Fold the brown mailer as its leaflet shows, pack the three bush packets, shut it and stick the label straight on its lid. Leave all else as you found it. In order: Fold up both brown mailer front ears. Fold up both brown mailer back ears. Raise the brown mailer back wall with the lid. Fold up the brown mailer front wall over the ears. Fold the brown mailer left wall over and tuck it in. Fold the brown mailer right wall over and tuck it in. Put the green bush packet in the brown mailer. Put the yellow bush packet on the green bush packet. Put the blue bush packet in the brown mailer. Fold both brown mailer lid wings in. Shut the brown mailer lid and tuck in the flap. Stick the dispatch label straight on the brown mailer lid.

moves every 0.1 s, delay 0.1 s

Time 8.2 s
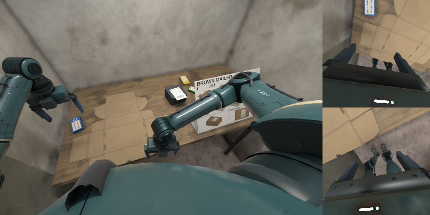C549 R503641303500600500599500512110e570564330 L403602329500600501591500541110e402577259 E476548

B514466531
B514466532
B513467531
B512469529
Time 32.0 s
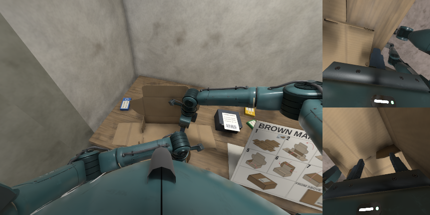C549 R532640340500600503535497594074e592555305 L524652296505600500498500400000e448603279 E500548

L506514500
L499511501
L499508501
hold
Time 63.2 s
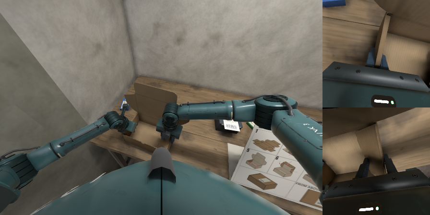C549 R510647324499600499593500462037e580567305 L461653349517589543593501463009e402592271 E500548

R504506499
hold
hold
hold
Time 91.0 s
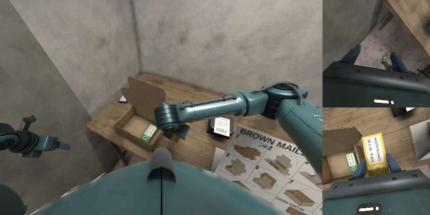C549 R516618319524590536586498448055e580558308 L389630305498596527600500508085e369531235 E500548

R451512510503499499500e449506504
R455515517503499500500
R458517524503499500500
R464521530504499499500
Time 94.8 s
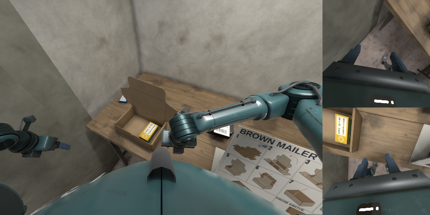C549 R517621305502597524600500494050e589556305 L389630305498596527600500508085e369531235 E500548

hold
hold
B501501496
B504503485
B509505470
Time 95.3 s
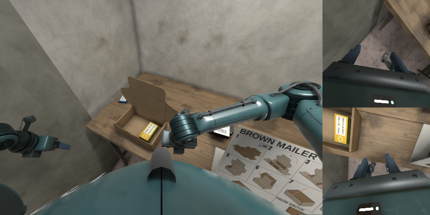C549 R517621304502597524600500494050e590556305 L389630305498596527600500508085e369531235 E500548

B514507455
B518508443
B521509434
B522510430
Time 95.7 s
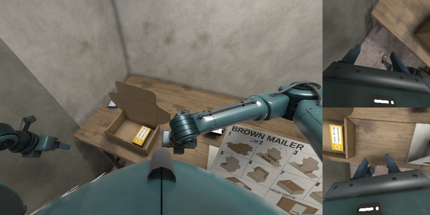C549 R517621304502597524600500494050e590556305 L389630305498596527600500508085e369531235 E500548

B521510431
B520510435
B517509443
B514507454
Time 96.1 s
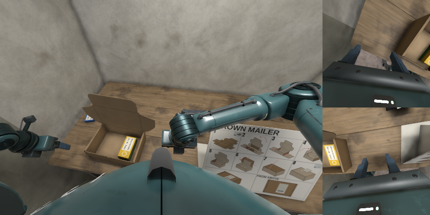C549 R517621304502597524600500494050e590556305 L389630305498596527600500508085e369531235 E500548

B510504469
B505502485
hold
hold
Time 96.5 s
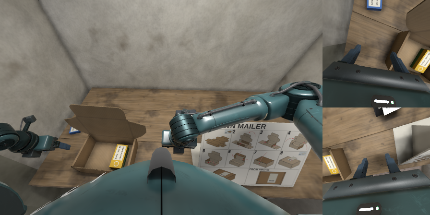C549 R517621304502597524600500494050e589556305 L389630304498596527600500508085e368531234 E500548

hold
hold
L487506514499498500500
L473511527498495499500
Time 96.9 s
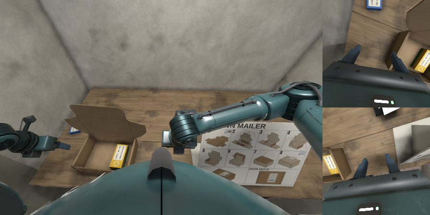C549 R517621304502597524600500494050e589556305 L389630305498596527600500508085e369531234 E500548

L469511534497494499500
L472507537497494499500
L479504540497494499500
L485503543497495500500
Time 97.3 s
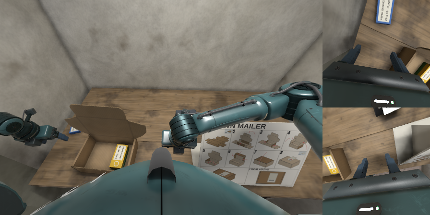C549 R517621304502597524600500494050e590556305 L378634318497597523599499516085e369546239 E500548

L493504545496495500500
L499505546496495500500
L505506546496496500500
L508507542496496501500
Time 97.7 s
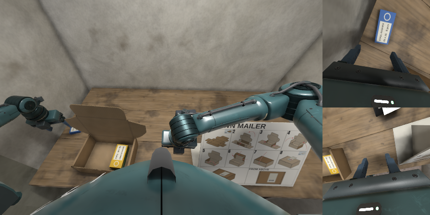C549 R517621304502597524600500494050e590556305 L374636337498598518597498523085e376565254 E500548

L506505526497498501500
L502501509
hold
hold
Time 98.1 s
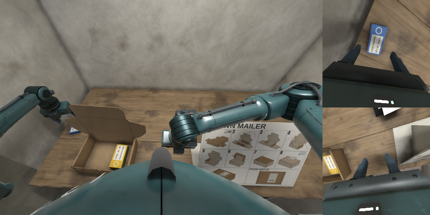C549 R517621304502597524600500494050e589556305 L376638349497599513597499526085e384571267 E500548

hold
hold
L499518503500500500489
L498534505
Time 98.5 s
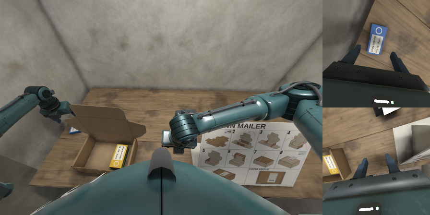C549 R517621304502597524600500494050e589556305 L376638349497599513597500526085e384571267 E500548

L499539506
L499533506
L500524504
L499515502
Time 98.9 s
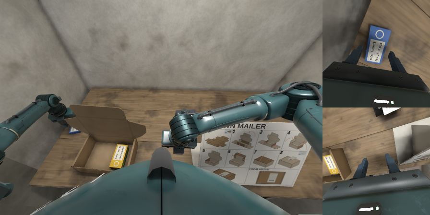C549 R517621304502597524600500494050e590556305 L375652351497599513597499526074e391577273 E500548

L499507501
L500502500500501501500
hold
L500500500500500500470
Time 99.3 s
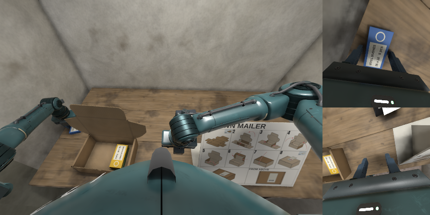C549 R517621304502597524600500494050e590556305 L375656352497599513597500525074e393578275 E500548

hold
hold
hold
hold
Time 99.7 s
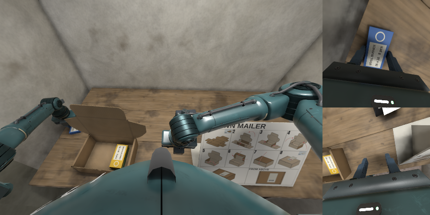C549 R517621304502597524600500494050e590556305 L375657352496599513597500525056e393578275 E500548

hold
L500498500
L500490501
L500481501
L500476500e488488494
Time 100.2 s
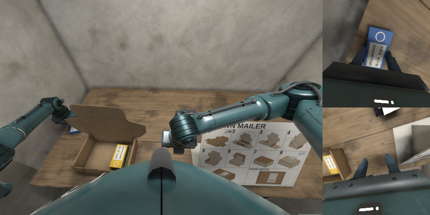C549 R517621304502597524600500494050e590556305 L375655352497599513597500525055e392578274 E500548

L500477500
L499485500
hold
hold
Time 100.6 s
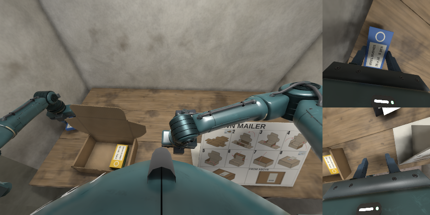C549 R517621304502597524600500494050e590556305 L375647352496599513597500525055e388574272 E500548

hold
L496490483500503500500
L491481464500505500500
L491479452500506500500
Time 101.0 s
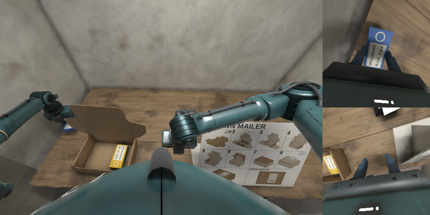C549 R517621304502597524600500494050e589556304 L374644347496599513597501523055e386573269 E500548

L498483448500506499500
L506485448500506499500
L513485449500506499500
L521484451499507500500
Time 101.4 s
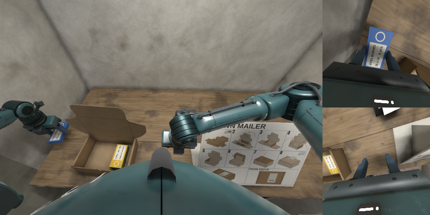C549 R517621304502597524600500494050e590556305 L374637325498599514599500514055e373561248 E500548

L528484454499507500500
L536485460499506499500
L543487467500506499500
L549491475500507499500
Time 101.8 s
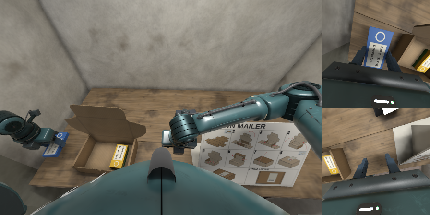C549 R517621304502597524600500494050e590556305 L387631307499599514600500505055e368541238 E500548

L552494483500507500500
L554499493499507500500
L554504501500506500500
L552512508500504500500e509556519
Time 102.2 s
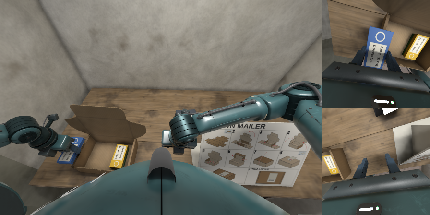C549 R517621304502597524600500494050e589556305 L410629302500599513600500494055e368542238 E500548

L547521512e515559522
L533534512
L518544507500500499500
L507543503
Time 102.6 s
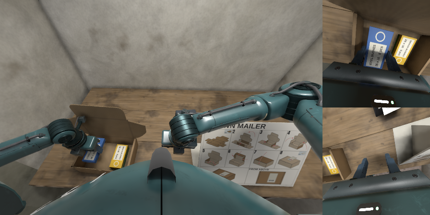C549 R517621304502597524600500494050e589556305 L427641306501599513600500492055e374566246 E500548

L502535500
L500524499
L499516499500500501512
L499508500
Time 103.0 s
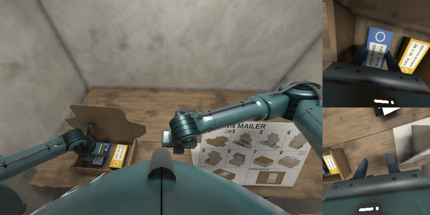C549 R517621304502597524600500494050e590556305 L428654307501599514600500492055e379575247 E500548

L499503500
hold
hold
hold
L500497500
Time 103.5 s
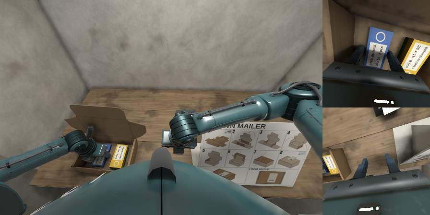C549 R517621304502597524600500494050e590556305 L428656307501599513600500492067e379577247 E500548

L500483500
L501467500500500500478
L504456500
L506452498
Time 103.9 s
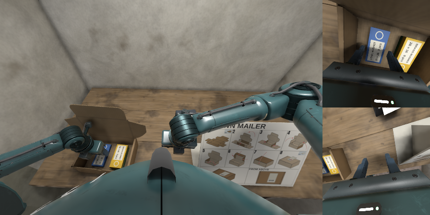C549 R517621304502597524600500494050e590556305 L428646306501599514600500492060e378573247 E500548

L501453496500500500500
L495459495
L495475497
L498492499
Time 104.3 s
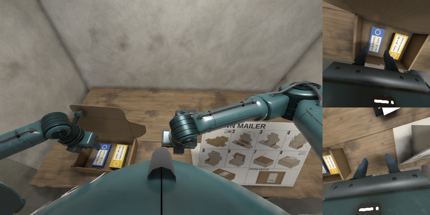C549 R517621304502597524600500494050e589556305 L428627305501599514600501492045e373564247 E500548

hold
hold
B496500505
B484501518
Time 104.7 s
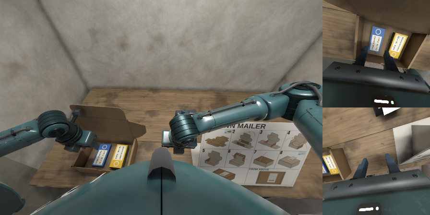C549 R517621304502597524600500494050e590556305 L428627305501599514600500492045e373562246 E500548

B469502536
B456502551
B448501559
B448501560
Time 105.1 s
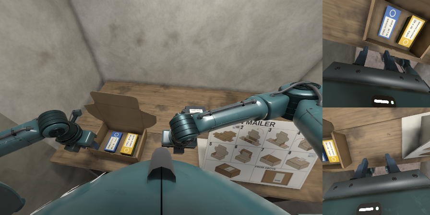C549 R517621304502597524600500494050e592556306 L428627305501599513600500492045e374563252 E500548

B454502553
B466502539
B483501521
hold
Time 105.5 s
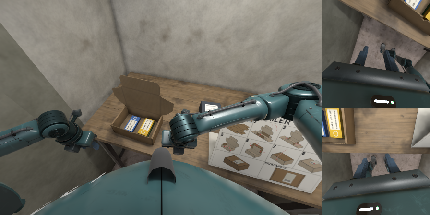C549 R517621305502597525600499494050e591556306 L428627305501599514600500492045e374562249 E500548

hold
hold
hold
hold
